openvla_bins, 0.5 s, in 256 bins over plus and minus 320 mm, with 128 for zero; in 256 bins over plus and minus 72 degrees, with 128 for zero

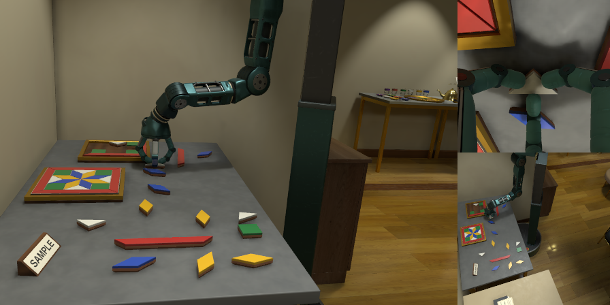R -237 40 1328, -7 96 27, 92 17 -35, 22, tips 0 -20 136, 16 9 137, -17 10 136. Base. Camera 419, 7 -96 -27

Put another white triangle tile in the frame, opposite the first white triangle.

123 116 126 128 127 128 13 128 128 128 127 128 127 128 128 128 128 128 128
